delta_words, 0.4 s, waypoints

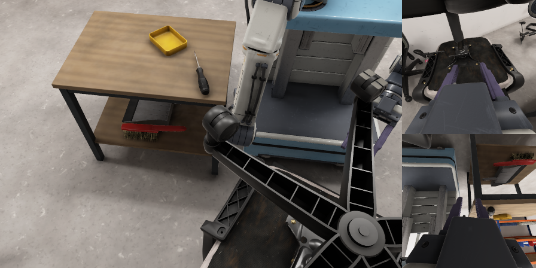R 84 744 588, 2 72 69, -98 -11 14, 30. L 369 637 409, -55 42 -72, -79 0 61, 50. Camera 1288, -1 81 59, 100 1 0

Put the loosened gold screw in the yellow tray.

R right 45 down 16 near 97 tipnear 22 cw 15 tipleft 3 L right 0
